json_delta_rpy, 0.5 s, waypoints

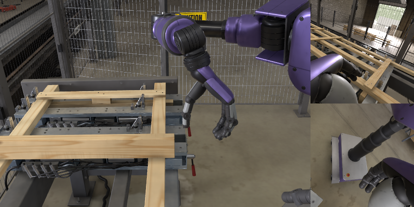R 455 -390 960, 34 -9 -94, -68 66 -31, 95, tips 26 22 217, 36 142 219, 7 143 219, -22 144 213, -48 147 191. L 754 51 1042, 9 -77 -63, -100 -8 -4, 168, tips 26 18 216, 37 -182 218, 7 -183 219, -22 -184 213, -49 -181 180. Camera 1273 261 1615, -59 -66 -47, -73 68 -4

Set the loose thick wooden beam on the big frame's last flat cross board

{"right": {"position": {"x": 117.3, "y": -93.7, "z": 39.7}, "rotation": {"roll": 9.8, "pitch": -0.8, "yaw": -32.1}, "grip": 0.57, "thumb": {"thumb_x": 0.2, "thumb_y": -0.7, "thumb_z": 0.0}, "index": {"index_x": 0.0, "index_y": -0.1, "index_z": 0.0}, "middle": {"middle_x": 0.0, "middle_y": 0.2, "middle_z": -0.1}, "ring": {"ring_x": 0.0, "ring_y": -0.5, "ring_z": 0.0}, "little": {"little_x": -0.1, "little_y": -0.1, "little_z": 0.3}}, "left": {"position": {"x": 0.1, "y": -0.2, "z": 0.0}, "rotation": {"roll": 0.1, "pitch": 0.0, "yaw": 0.0}}}
